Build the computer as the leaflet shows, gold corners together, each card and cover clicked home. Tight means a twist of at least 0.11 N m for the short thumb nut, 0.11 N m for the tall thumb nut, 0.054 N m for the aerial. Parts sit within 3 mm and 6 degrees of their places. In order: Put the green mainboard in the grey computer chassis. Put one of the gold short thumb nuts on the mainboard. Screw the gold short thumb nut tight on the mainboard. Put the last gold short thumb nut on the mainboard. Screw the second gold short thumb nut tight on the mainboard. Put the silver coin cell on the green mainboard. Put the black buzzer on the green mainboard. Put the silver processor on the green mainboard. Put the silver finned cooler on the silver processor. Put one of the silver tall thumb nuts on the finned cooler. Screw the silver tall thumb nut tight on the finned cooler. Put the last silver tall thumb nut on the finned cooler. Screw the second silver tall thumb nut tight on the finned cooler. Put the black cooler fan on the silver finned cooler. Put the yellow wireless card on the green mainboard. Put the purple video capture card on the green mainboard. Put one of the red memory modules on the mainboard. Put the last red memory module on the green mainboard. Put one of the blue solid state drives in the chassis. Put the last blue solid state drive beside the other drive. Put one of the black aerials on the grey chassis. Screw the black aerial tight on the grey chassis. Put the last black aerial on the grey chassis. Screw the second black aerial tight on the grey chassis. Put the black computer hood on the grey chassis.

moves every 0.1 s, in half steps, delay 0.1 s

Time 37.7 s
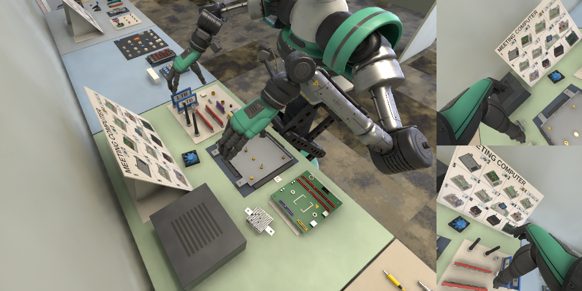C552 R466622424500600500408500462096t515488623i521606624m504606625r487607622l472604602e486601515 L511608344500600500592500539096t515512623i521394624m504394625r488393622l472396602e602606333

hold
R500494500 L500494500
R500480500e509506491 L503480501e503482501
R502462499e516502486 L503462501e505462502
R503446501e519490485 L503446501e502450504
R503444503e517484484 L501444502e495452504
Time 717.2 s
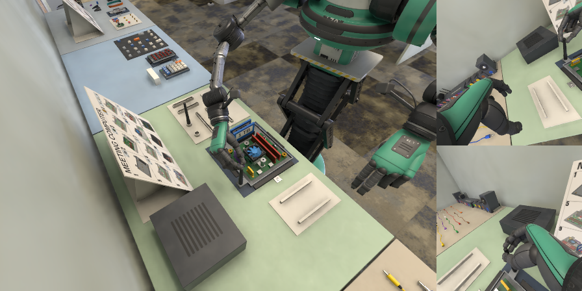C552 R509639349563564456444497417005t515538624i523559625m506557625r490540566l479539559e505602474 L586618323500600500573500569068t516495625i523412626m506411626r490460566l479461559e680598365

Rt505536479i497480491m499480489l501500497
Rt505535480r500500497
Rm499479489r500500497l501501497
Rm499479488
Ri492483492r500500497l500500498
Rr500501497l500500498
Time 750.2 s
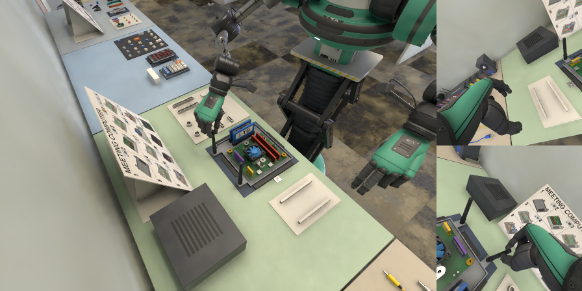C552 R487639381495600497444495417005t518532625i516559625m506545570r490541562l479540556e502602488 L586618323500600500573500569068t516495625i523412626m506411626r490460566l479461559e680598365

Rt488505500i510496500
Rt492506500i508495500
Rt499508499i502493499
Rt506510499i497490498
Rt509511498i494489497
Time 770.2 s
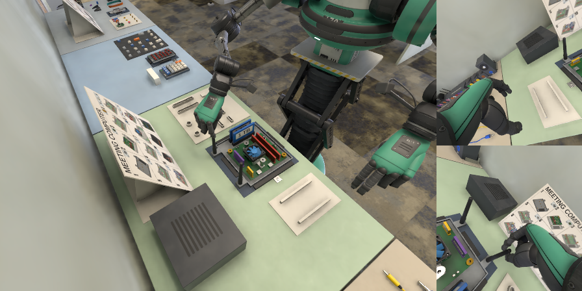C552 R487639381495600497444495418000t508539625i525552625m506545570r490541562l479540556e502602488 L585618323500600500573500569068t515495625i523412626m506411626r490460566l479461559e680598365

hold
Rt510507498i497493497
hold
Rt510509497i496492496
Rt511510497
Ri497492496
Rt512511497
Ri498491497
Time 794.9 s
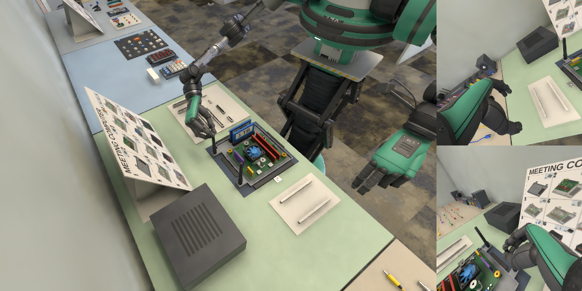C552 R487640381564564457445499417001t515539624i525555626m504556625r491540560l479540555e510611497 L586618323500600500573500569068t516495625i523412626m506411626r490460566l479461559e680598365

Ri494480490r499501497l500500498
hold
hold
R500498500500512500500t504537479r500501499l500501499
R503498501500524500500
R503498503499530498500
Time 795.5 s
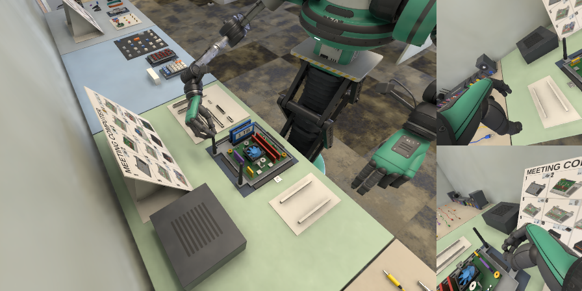C552 R487640381561564454440499420001t515539624i526554625m504556625r490541557l478541552e510611498 L585618323500600500573500569068t515495625i523412626m506411626r490460566l479461559e680598365

R503498503499532498500m501481489r500502499l500501499
R503498503498532501500
R503498503498530501500
R503498501500530500500
R503498501499530498500t506536480i493479489m501480488
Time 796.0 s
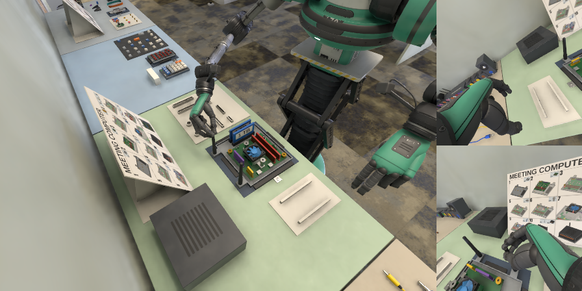C552 R487640382546564439421499439001t514539623i526554625m504556625r490543556l478542551e513613506 L586618323500600500573500569068t515495625i523412626m506411626r490460566l479461559e680598365

R503498501499530498500
R503498501500532500500
R503498501498532501500
R501498502498530501500
R500498500500520500500
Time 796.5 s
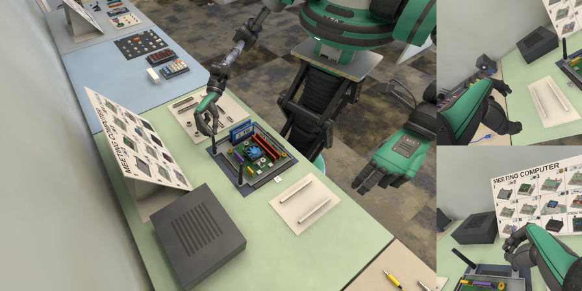C552 R488640382528564428407499463001t512540623i524555626m505557626r490543556l478542551e525621505 L586618323500600500573500569068t515495625i523412626m506411626r490460566l479461559e680598365

hold
Rt509535481i495478488
hold
hold
hold
R498498501498512501500e517508494
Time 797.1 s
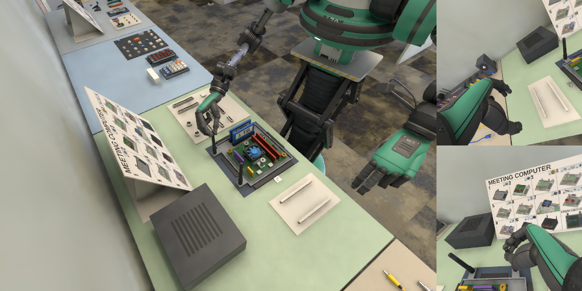C552 R488640381524564427405499468001t512540623i523555626m505557626r490543556l478542551e529624504 L586618323500600500573500569068t515495625i523412626m506411626r490460566l479461559e680598365

R498498501498524501500t510535481m500479487
R501498502497528499500
R501498502499528498500
R500498500500518500500
Rt511534481i496477488
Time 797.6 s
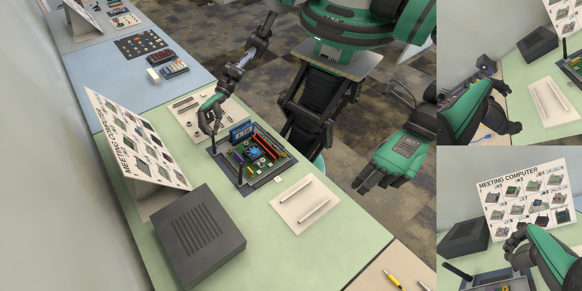C552 R488640382511564424401500485001t512540623i523555625m506557626r490543556l478542551e539628500 L586618323500600500573500569068t516495625i523412626m506411626r490460566l479461559e680598365

R498498501498502501500
hold
hold
hold
R500500500500500500500t512535481
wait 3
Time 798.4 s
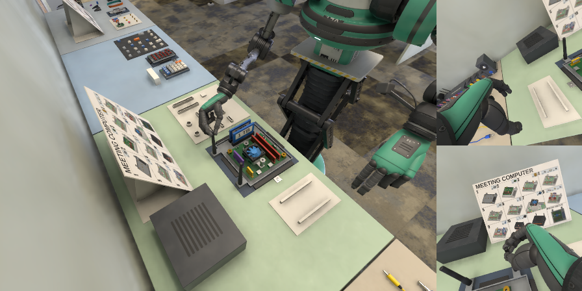C552 R488640382509564424401500488001t512540623i523555626m506557626r490543556l478542551e541629499 L586618323500600500573500569068t515495625i523412626m506411626r490460566l479461559e680598365

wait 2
Rt513534482
hold
Rt509525489i497483492m499484491
Rt502508498i499495498m500495498
Rt499500500i499501500m500501500
Rt500499500i499502500m501501500
Rt500499500i499502500m500502500
Rt501498499i499502499m500502499
Rt501494499i499506499m500506499r500499502l500499501
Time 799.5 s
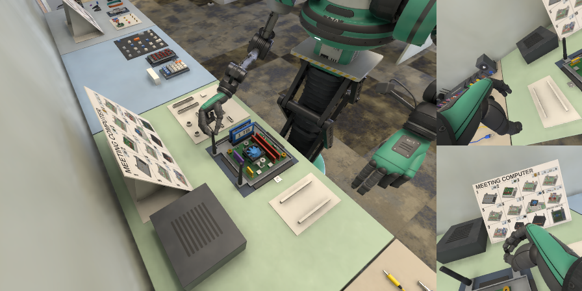C552 R488640382509564423401499488006t512537624i524558626m506559626r490543556l478542551e541629499 L586618323500600500573500569068t516495625i523412626m506411626r490460566l479461559e680598365

Rt503491500i500507500m500506500r500498504l500498504
Ri501505500m500504500r500497505l501497504
Rt502497501r500499506l501499505
hold
Rr500500504l500500503
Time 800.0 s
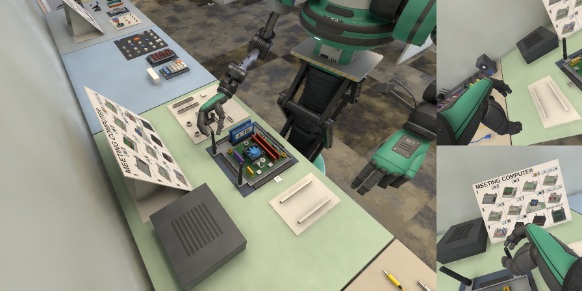C552 R488640381509564423401500488022t515528624i523565625m506565625r490540561l479539555e541629499 L586618323500600500573500569068t515495625i523412626m506411626r490460566l479461559e680598365

hold
Rr500500502l500500502
hold
Li500499500
Lt518490501i501490498m500495500r500500502
Lt546465493i502472492m500482500r499499521l500501507
Lt554441476i503457481m499458493r495469550l496491531
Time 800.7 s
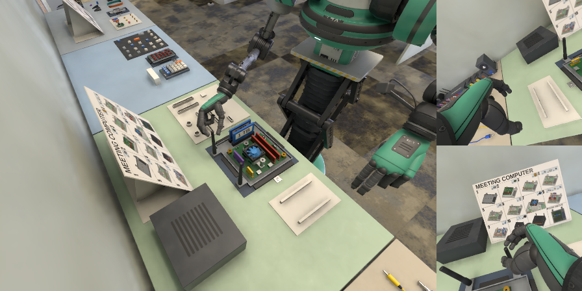C552 R488640382509564423401500488021t515529624i524565625m506565625r490541566l478539559e541629499 L586618323500600500573500569068t519493625i524409625m506410626r490460567l479461559e680598365

Lt533426458i502459477m498450484r492416542l486456543
Lt496432456i501478484m498461481r493400507l478423521
Lt483457471i500492492m499482487r497433485l484428494
Lt488484488i500496495m499491491r500476485l495462485
Lt491495499i500495495m500494493r500493494l501489491
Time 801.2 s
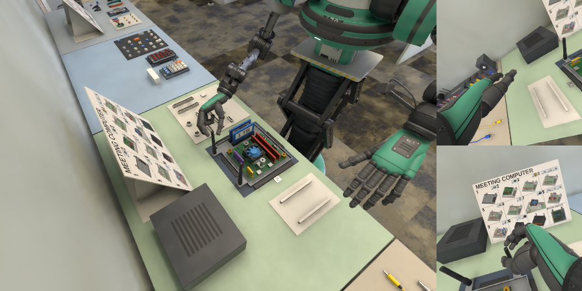C552 R488640382509564423401500488021t515529624i524565625m506565625r490541566l478539559e541629499 L586618323500600500573500569029t564401576i526362602m505353608r482365606l459392597e680598365

R500494500 Lt496498500i500496496l501496496
R498478501 Lm500498498r500496497l500496496
R498462501 Lr500497497
R498456501 Lt501500500l500498499
R499462498
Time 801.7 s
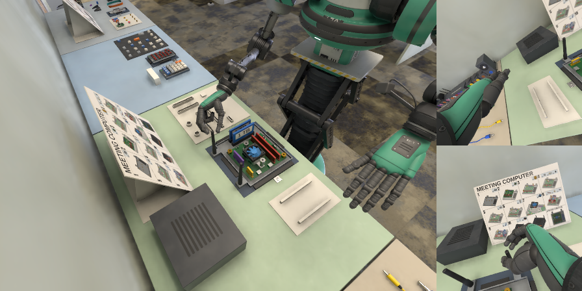C552 R488636382509564423401499489021t515529624i524565625m506565625r490541566l478539559e540629498 L586618323500600500573500569030t556396574i527357597m504347602r482356599l460378586e680598365

R499478498 Lt499500500
R500492500 Lt497499500
hold
Lt499499500
Rt501500500i500501500
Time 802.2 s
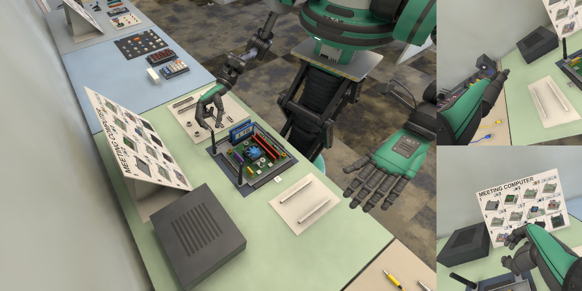C552 R487631382509564423401500489021t515529624i524565625m506565625r490541566l478539559e538629497 L586618323500600500573500569029t555396574i527357597m504347602r482356598l460377585e680598365

Rt517508500i501515502m501506502r500500502
Rt540524491i503543496m501523505r499499518l501497506 Lt498499500
Rt548542476i503559485m500555499r495527549l496510533 Lt496499500
Rt533554461i501555475m498576478r492579545l486547544
Rt505553457i500536477m497557476r493598513l479578521 Lt501500500
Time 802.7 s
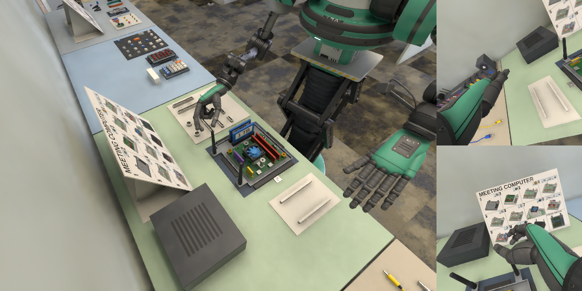C552 R487631382509564423401500488033t554550616i526606622m507592631r489541589l480538571e538629497 L586618323500600500573500569029t554395574i527357597m504347602r482356598l460377585e680598365

Rt489536470i500516486l482568496 Lt503501500
Rt487516488i500508492m499510490r500529484l493538483
Rt491505499m500506494r500510492l501513489
Rr500505495l502506494 B500500498
Rr500505495 B503501487
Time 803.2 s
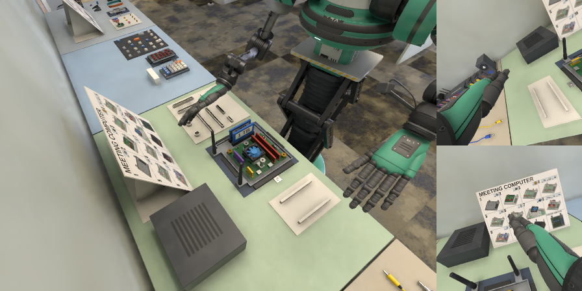C552 R487631382509564423401499488029t558603574i527643597m504652604r482640602l458620589e538629497 L586618323500600500573500569029t555396574i527357597m504347602r482356598l460377585e680598365

B507502470
Rt501500500 B510502455
B511502450
Rt499500500 B510502456
Rt497501500 B507502471
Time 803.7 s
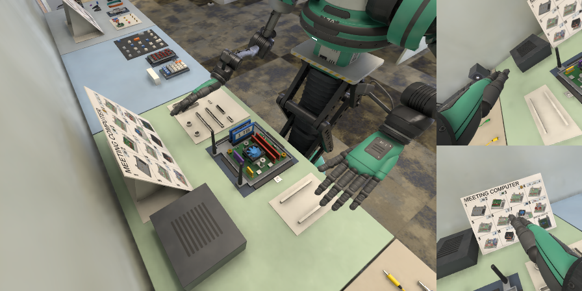C552 R478631392500564423400499500030t557603574i527644597m504653602r482645597l460623585e542629501 L569618322500600500580500560029t555396574i527357597m504347602r482356598l460377585e667598354

hold
Rt499501500
Rt501500500
hold
Rt499500500
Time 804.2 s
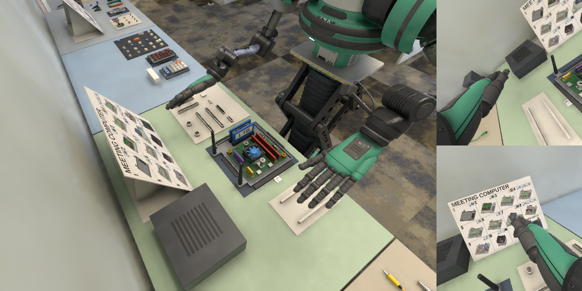C552 R474630397496564423400499505029t555604574i527644597m504653602r482645597l460623585e543629503 L562618323500600500583500556029t555396574i527357597m504347602r482356598l460377585e661598349

Rt500500499
Rt501500500
hold
hold
R500504500e510508493 L500504500
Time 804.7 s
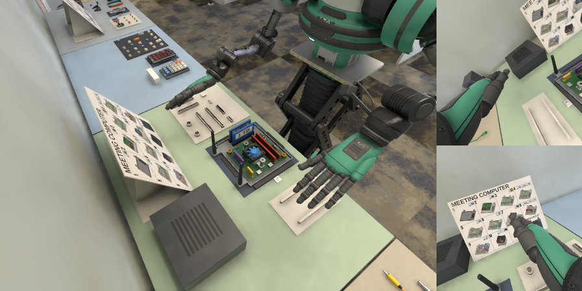C552 R474631397496564423400500505029t556604574i527644597m504653602r482645597l460623585e543629503 L561618323500600500583500556029t555396574i527357597m504347602r482356598l460377585e661598349

R500518500e529528476 L500516500e497524503
R500536500e544550462 L500536500e494546505
R500550500e549560458 L500550500e494560505
R498554501e545560459 L499554498e494562507
R498548501e540554462 L500548500e494558505
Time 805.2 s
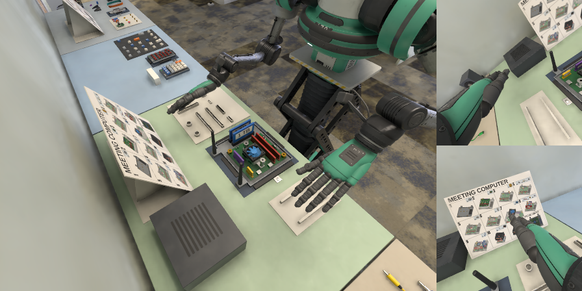C552 R474638397496564423400500504029t556604574i527644597m504653602r482645597l460623585e551637496 L561625323500600500583500556029t555396574i527357597m504347602r482356598l460377585e660606350

R500540500e533550463 L500540500e493556503
R500526500e528548461 L501526502e490552498
Re524528465 Le491534500
R500498500
hold
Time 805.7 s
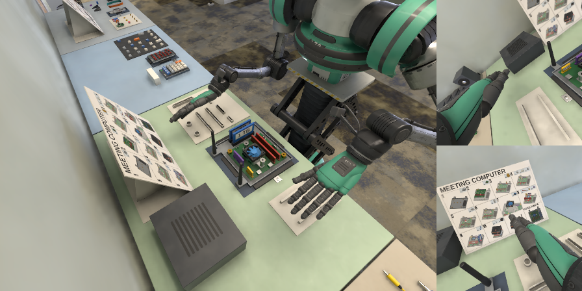C552 R474647397496564423400500504029t556604574i526644597m504653602r482645597l460623585e559650487 L561635323500600500583500556029t555396574i527357597m504347602r482356598l460377585e659620351

hold
hold
R500480500e485500505 L482498490511492504500
R500456500e464498512 L465496481522484505500
R499440498e445496519 L454492477527478507500
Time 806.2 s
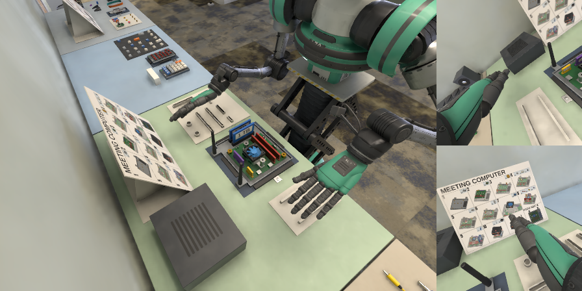C552 R474645397496564423400500505029t556604574i526644597m504653602r482645597l460623585e559649487 L560634323499600502582500557029t555396574i527357597m504347602r482356598l460377585e657619351

R499436498e433492522 L454492477530478508500
R499434498e425486523 L455494479531478510500
R501434497e424482517 L455492479529476511500
R500434491e433480502 L455492479528476509500
R501438484e442480485 L457494478528478509500
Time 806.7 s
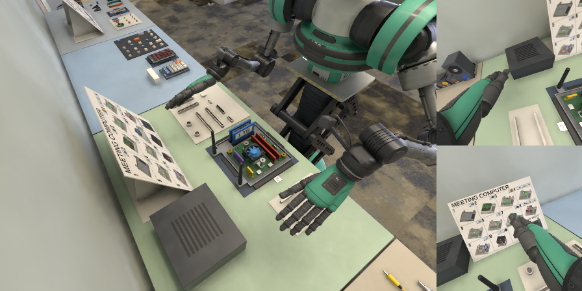C552 R474628396496564423400499505029t556604574i526644597m504653602r482645597l460623585e542646491 L548632318488595528569488571029t555396574i527357597m504347602r482356598l460377585e643621345

R504440470498500495500e446476470 L457494478528478509500
R505448458497500488500e445472461 L455494479528478509500
R507458444494500478500e441466457 L455492479528478509500
R508472435491500471500e442460454 L455496479528478509500
R508484426490500469500e447460456 L455496479528476509500
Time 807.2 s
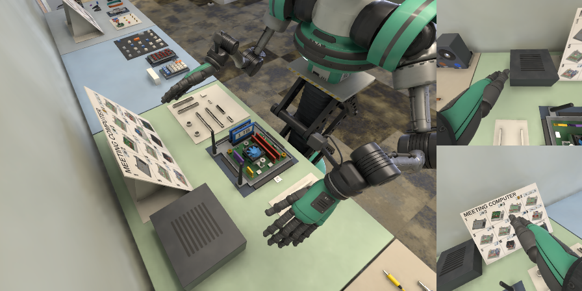C552 R475614388501562422400508505029t556604574i526644597m504653602r482645597l460623585e527639484 L536630313474584548555472578029t555396574i527357597m504347602r482356598l460377585e630622344

R509492423491500471500e455460459 L456494481528476509500
R511498423492500473500e462460460 L458494480531476510500
R511500423492500473500e466458460 L458494480529478511500
R511502423492502473500e469456461 L458494480528478509500
R511502423492502473500e472456462 L457494482528476509500
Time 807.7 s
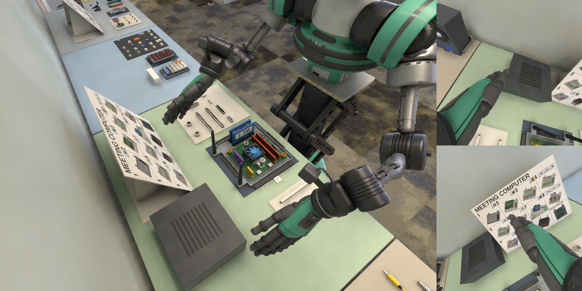C552 R478612367516553417406534504029t556604574i526644597m504653602r482645597l460623585e515629473 L524628308456565561542455579029t555396574i527357597m504347602r482356598l460377585e617622344

R511502423492500473500e475454461 L457496482528476509500
R511502423492500473500e479454459 L457496482528478509500
R511502423492502473500e483452457 L456494481530478508500
R511504423492502473500e489452457 L457494482530476508500
R509510423491502471500e498456453 L459494483527478507500
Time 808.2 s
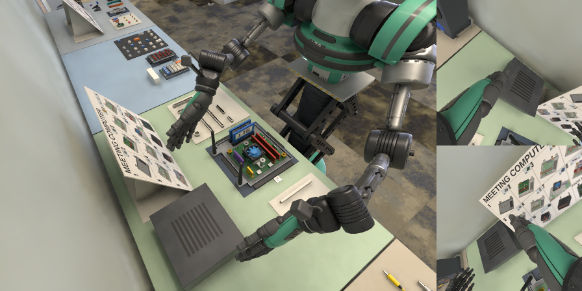C552 R481612347527542413418557502029t556604574i526644597m504653602r482645597l460623585e509616462 L511626303439544565531437571029t555396574i527357597m504347602r482356598l460377585e606620345

R509518428491500471500e512470450 L463496486523480507500
R508536441493500479500e522488457 L477498493515488504500
R507548457496500486500 L492498497
R504554476
R504550489
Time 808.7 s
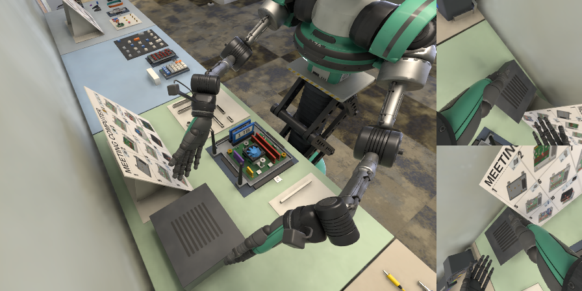C552 R483618330534530411431573498029t556604574i526644597m504653602r482645597l460623585e512609451 L503625300428530563525427563029t555396574i527357597m504347602r482356598l460377585e600618346

R502530499
R500510500
hold
hold
hold
R508510507498504501500 L509512505
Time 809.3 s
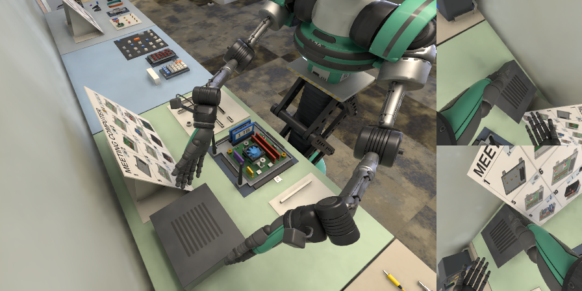C552 R484625328534530411432573498029t556604574i526644597m504653602r482645597l460623585e514611450 L504625300428530563525427563029t555396574i527357597m504347602r482356598l460377585e600618346

R516522515498506501500 L517524508
R517532514500506500500 L519532509501502502500
R513530509500504500500 L516534506
R508534503 L509538505
R504536500 L502538504
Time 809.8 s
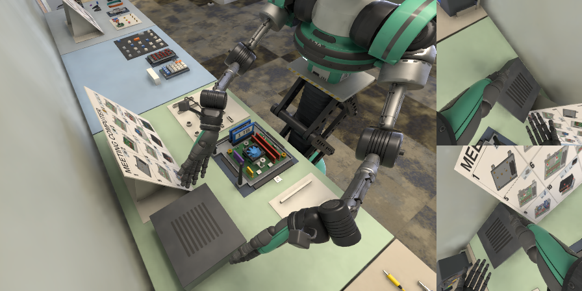C552 R486631331531530410431573501029t556604574i526644597m504653602r482645597l460623585e515617453 L507631301429529563526427563029t555396574i527357597m504347602r482356598l460377585e604622348

R502536499 L497538503
R501532497 L497534503
R504524494 L496526506
R507514492 L495516509
R508506490 L492506512
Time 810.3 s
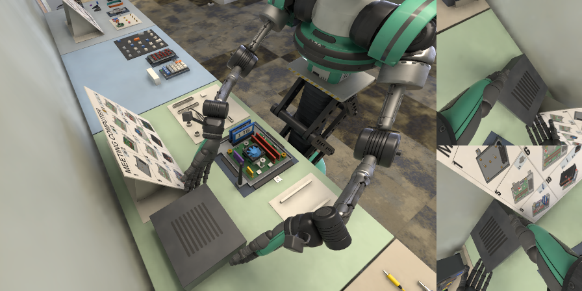C552 R487639330531530410432573501029t556604574i526644597m504653602r482645597l460623585e518619453 L507640302429529564526427563029t555396574i527357597m504347602r482356598l460377585e605625350

R508502488 L492500512
R507498490e495490494 L492500512
R507498492e490488498 L495500509
R510498493e491490500 L501500506
R515498493i501500500e496496500 L508500503
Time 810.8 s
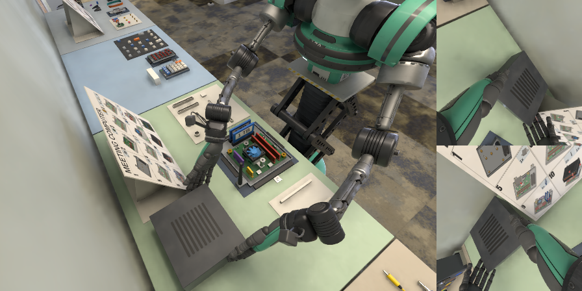C552 R489640328530530410431573501031t556604574i527645596m504655600r482646596l460623585e517618452 L505641305428530563526427564030t555396574i527356596m505346601r482355597l460377585e604626351

R521498493i500498502m500497503r500498502 L515500500i500501501
R525498493m500497504 L522500499m500502503r500501502
R532498492i500498502m500496504r500497503 L528500498i500501502m499502503
R533498491i500498502m500496504 L528500498m499503503
R533496491m500496504r499498503e504502500 L528500498m499503503
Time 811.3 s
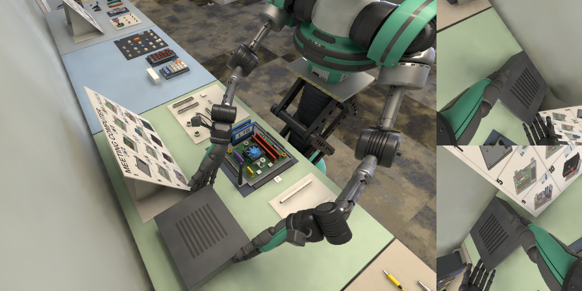C552 R493640327530531410431572502031t556604574i527644595m505655600r483646596l460623585e518618452 L509641304428530563526427564031t555396574i527356596m505345600r483354596l460377585e608628351

R532496492i500498502r499497503e498498501 L525500497r499502502
R525496493i500498503m500496505r499498503e495496502 L520500500m499503504
R517498494r500498503e495496502 L512500501
Rm500496505e498496501 Lm498503504
Lm498503503
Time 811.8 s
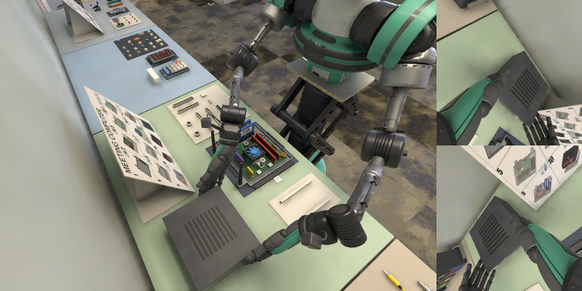C552 R499640326529531410431572502030t556604574i527644596m504654601r482645597l460623585e517617452 L515641303428530563525428564030t555396574i527356597m505346601r483354597l460377585e612629351

Ri500498501r500496504 Li500501501m499502503r499502502
Ri500499501r500495504 Li500502500
Ri500498502r500496503 Lm499503503
Rr500499501 Li500501499m499505505
Rr500499502 Li500501500r500503503
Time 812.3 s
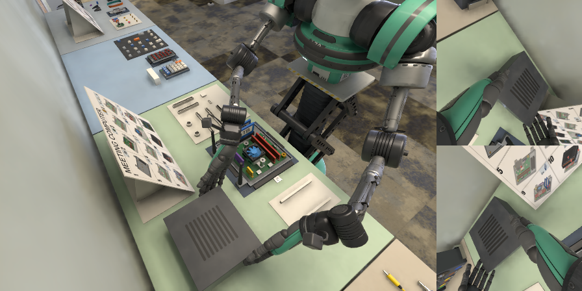C552 R499640326530531410431572502029t556604574i527643597m504653602r482644598l460623585e517617452 L515641303428531563525428564030t555396574i527357596m504345601r482354597l460377585e612629351

Li500499498m500504504
Rr501499501 L500500504m500504504
R500496504i500499501m501496504r501500500 L503500497i500500502
R494496511 L507500486i500500501r500503503
R484496507497500499500 L502500479501504502500i500501503m500504504r500502503
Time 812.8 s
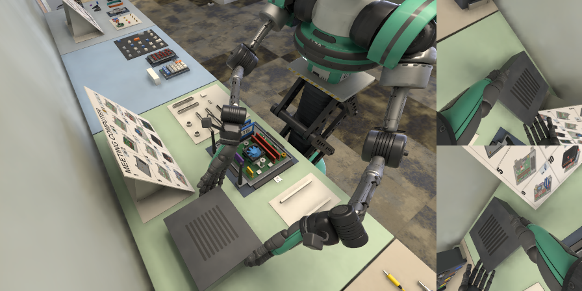C552 R499640326530531410431572502029t556604574i527643597m504653602r482644598l460623585e517617452 L516641302428530563525427564030t555396574i527356594m504347602r482356598l460377585e612628351

R472498497i500501499 L494498477m500501501r500499499
R466500487m500502498 L479500474m500498498r500498498
R467500480m500503497r499500499 L469500475m500497497
R470500478m499503497e495468476 L463500477
R474500481e492464477 L468498482m501498499
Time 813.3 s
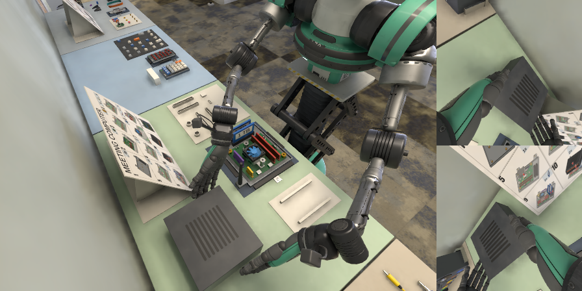C552 R492640324530530409431573501028t556604574i527643597m505652604r483644598l460623585e516615450 L512641297429529564527427563029t555396574i527357597m504348603r482356598l460377585e606623348

R486498484e496470482 L475498494
R500498485e501480484 L485498505
R509498485e502484486 L490500511
R511500486e503486488 L491500515
R511498486e505486487 L490498516
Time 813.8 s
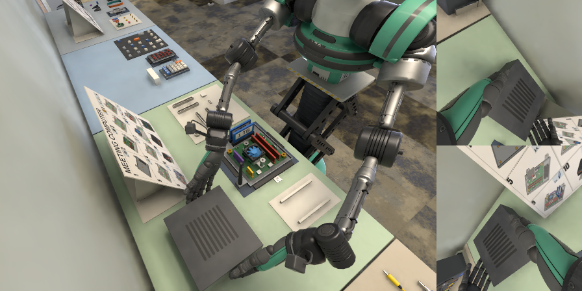C552 R489640320530530409431573501029t556604574i527643597m504653602r482645597l460623585e516608445 L507642295429530564527427563030t555396574i527357597m505346602r482356598l460377585e601619347

R511500486m500499501r501499502e505488487 L490498516i500500499m500503503
R510498489m500498502r501499502 L491498515m500504503
Rm500497504r500499502l500501499 Li500502502m500503503r501502503l501503503
R508498494i500497503r500497503 Li501502502
Ri500497504m500496505r500497504 Lm500502503r501503504l500502501
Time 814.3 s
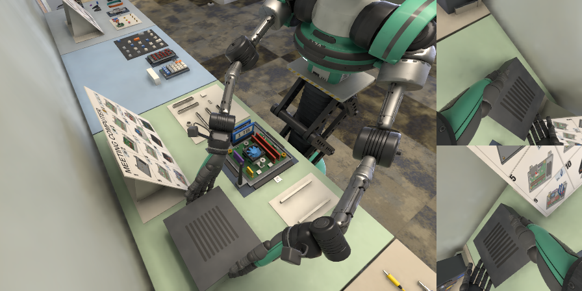C552 R490640318528531409431572503032t556604574i527645594m504656599r482647595l460624584e516605443 L505641297429531563525428565032t555396574i526354593m504344598r482353595l460377585e601621347

Rl500499501 Li501502503m500503504l500500499
Ri500497504r500496505 Li500505506m500504505
Rm500495505 Li500505506m500506506l500501501
R513498490m499495506r500496505 L491498515i501504505m500506507l500501501
R518498485i500496504m499494506r500496505l500499501 L489498518i501504505r501504504
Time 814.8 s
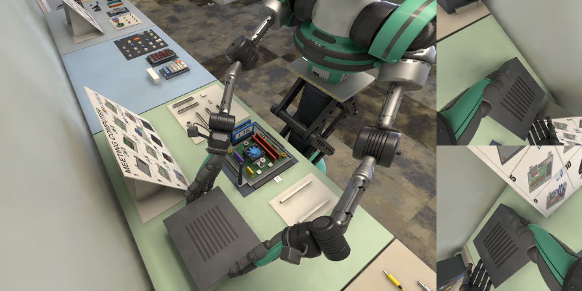C552 R490640318528532409430572504031t556604574i527645595m505655600r482646596l460624584e516605443 L505641297429532563525428565032t555396574i527355594m504344598r482353595l460377585e601621347

R518496485i499496504m499494507r500495505e507492490 L489498520m500505506
Ri499495506 Li501505507m500506507r501505506
Rm499493508l500498502 Li500506508m500507508r501506507l500501501
Rr500494506 L490500516
R517496490i500495506m499492508l501498503 Li501506507m500508509r502508508
